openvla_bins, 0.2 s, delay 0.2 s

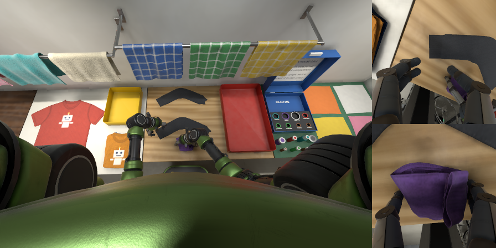R 0 140 1016, 0 37 93, 100 0 0, 125, tips 0 -71 147, 12 71 148, -12 71 148. L -180 42 942, 0 37 93, 88 -43 17, 53, tips 0 36 146, 12 -34 147, -12 -34 146. Base. Head 0 69. Camera 1015, 0 -36 -93

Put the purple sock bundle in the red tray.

128 128 128 128 128 128 216 128 131 128 128 125 128 128 125 128 128 128 128 128 128 128 107 128 128 128 128 128 128 128 128 128 128 128 128 128 128
